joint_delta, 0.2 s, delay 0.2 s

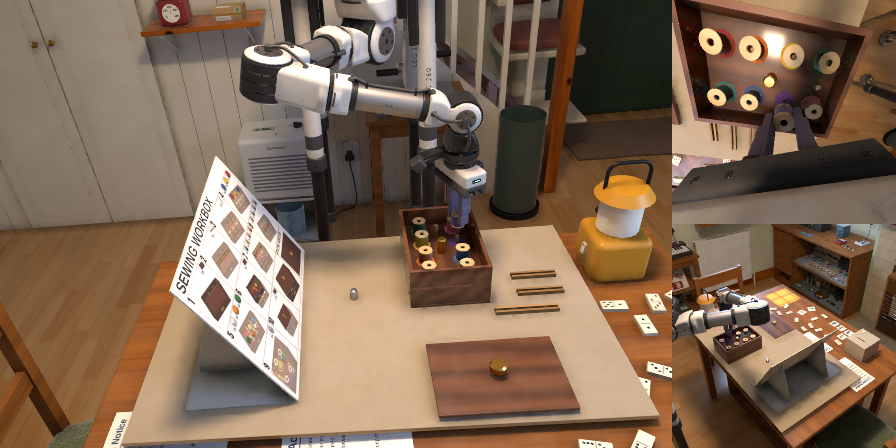R joints 38 97 -103 129 88 -76 -22, 575 154 145, 0 0 -100, -93 -38 0, 25. Torso joints 690. Base. Camera 1531 -43 789, -83 -5 -56, 1 100 -9

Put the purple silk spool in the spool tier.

R498495493500492503503495 B500500500
